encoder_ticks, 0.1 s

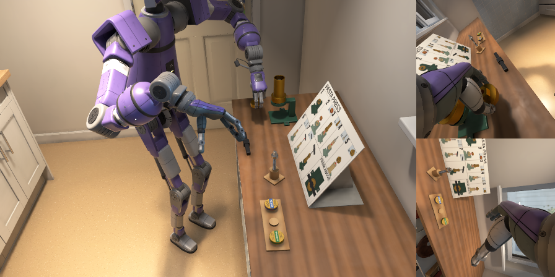R joints 43 54 -7 106 -122 71 129, 537 -369 371, 57 -40 -72, 57 82 0, 96, tips 15 -12 123, 21 106 124, 4 106 125, -13 107 122. L joints 19 75 -44 120 63 -34 -8, 320 236 100, 0 0 -100, -67 74 0, 50, tips 15 -13 124, 24 -77 125, 6 -78 125, -10 -42 56. Torso joints 530. Base. Camera 1013 -1019 1014, -49 62 -61, 82 56 -9
2539,2667,1966,3249,661,2852,3515,96,15,-12,123,21,106,124,4,106,125,-13,107,122,2266,2896,1549,3418,2763,1663,1958,50,15,-13,124,24,-77,125,6,-78,125,-10,-42,56,530,0,0,2048

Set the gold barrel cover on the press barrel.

2539,2667,1966,3249,661,2851,3515,96,15,-12,123,21,106,124,4,106,125,-13,107,122,2267,2961,1607,3504,2716,1623,2137,36,17,-43,118,22,-61,122,5,-64,122,-10,-42,57,530,0,0,2048
